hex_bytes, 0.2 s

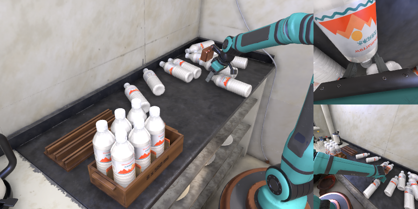R 296 648 1241, -31 90 29, -69 0 -72, 47. Camera 676, 0 55 83, 100 -1 0

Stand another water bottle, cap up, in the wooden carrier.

8047FD7FF7F98027F4923
